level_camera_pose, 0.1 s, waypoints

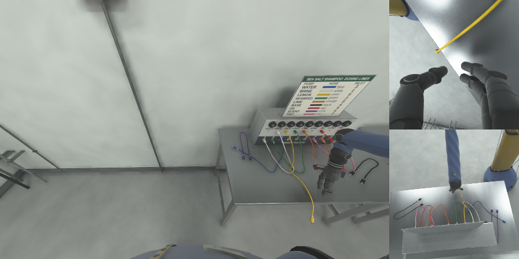R 786 820 328, 2 93 -37, 58 29 76, 28, tips 0 -26 177, 15 25 178, -15 24 178. Base. Camera 1745, 0 68 73, 100 1 0
R697705332502593463558529576028t500500500i500500500m500500500 B500500500

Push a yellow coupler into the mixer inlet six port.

R695711307475592469575539553029t500499500i500501500m500500499
